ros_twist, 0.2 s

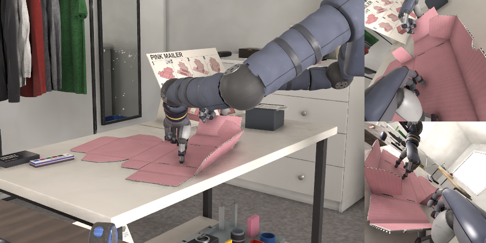R 562 -138 46, 20 35 -91, 45 80 41, 29, tips 16 16 107, 16 77 108, 7 43 74, -10 40 66, -22 39 59. L 547 109 17, 1 -1 -100, -34 94 -1, 47, tips 15 -2 124, 15 -86 125, 6 -44 73, -10 -41 65, -21 -39 59. Base. Camera -45 1423 413, 40 -89 -21, -91 -41 0

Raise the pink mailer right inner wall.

right_twist: {linear: {x: -0.001, y: 0.085, z: 0.127}, angular: {x: 0.00, y: 0.00, z: 0.00}}
right_gripper: {position: 0.028}
right_thumb: {thumb_x: 0.000, thumb_y: 0.000, thumb_z: 0.000}
right_index: {index_x: 0.000, index_y: 0.000, index_z: 0.000}
right_middle: {middle_x: 0.000, middle_y: 0.000, middle_z: 0.000}
right_ring: {ring_x: 0.000, ring_y: 0.000, ring_z: 0.000}
right_little: {little_x: 0.000, little_y: 0.000, little_z: 0.000}
left_twist: {linear: {x: 0.000, y: 0.000, z: 0.000}, angular: {x: 0.00, y: 0.00, z: 0.00}}
left_gripper: {position: 0.045}
left_thumb: {thumb_x: 0.000, thumb_y: 0.000, thumb_z: 0.000}
left_index: {index_x: 0.000, index_y: 0.000, index_z: 0.000}
left_middle: {middle_x: 0.000, middle_y: 0.000, middle_z: 0.000}
left_ring: {ring_x: 0.000, ring_y: 0.000, ring_z: 0.000}
left_little: {little_x: 0.000, little_y: 0.000, little_z: 0.000}
cmd_vel: {linear: {x: 0.000, y: 0.000}, angular: {z: 0.00}}
